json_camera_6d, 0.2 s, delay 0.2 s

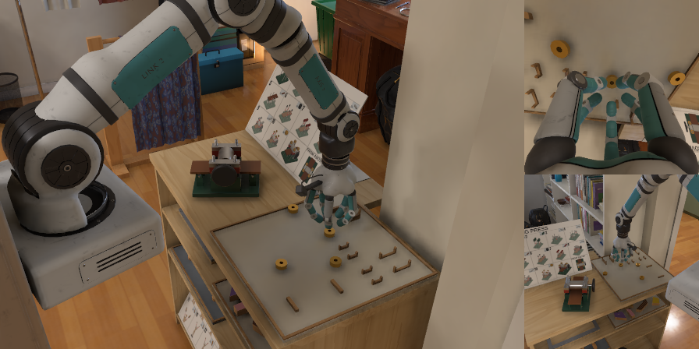R 162 100 1252, 1 84 55, 28 -53 80, 34, tips 0 -25 146, 24 -8 147, 14 20 147, -15 20 147, -23 -8 147. Base. Camera 842, -1 -83 -55
{"arm": {"position": [0.162, 0.100, 1.252], "rotation": [-0.959, -0.149, 0.239, 0.282, -0.530, 0.800], "gripper": 0.034, "thumb": [0.000, -0.025, 0.146], "index": [0.024, -0.008, 0.147], "middle": [0.014, 0.020, 0.147], "ring": [-0.015, 0.020, 0.147], "little": [-0.023, -0.008, 0.147]}, "base": [0.000, 0.000, 0.000]}

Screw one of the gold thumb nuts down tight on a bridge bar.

{"arm": {"position": [0.162, 0.114, 1.261], "rotation": [-0.959, -0.149, 0.239, 0.282, -0.530, 0.800], "gripper": 0.033, "thumb": [0.000, -0.025, 0.146], "index": [0.023, -0.008, 0.147], "middle": [0.015, 0.020, 0.147], "ring": [-0.015, 0.020, 0.147], "little": [-0.024, -0.008, 0.147]}, "base": [0.000, 0.000, 0.000]}
